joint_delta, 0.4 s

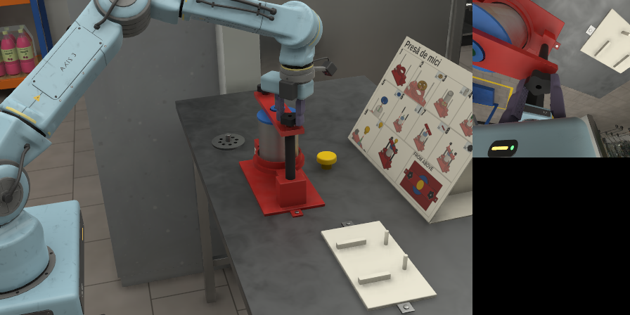R joints -40 52 -54 74 16 88 101, 651 140 208, 0 0 -100, 64 -77 0, 36. Torso joints 529. Base. Camera 309 -951 736, 17 87 -47, 97 -22 -5

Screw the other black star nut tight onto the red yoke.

R486512465507522515545464 B500500500
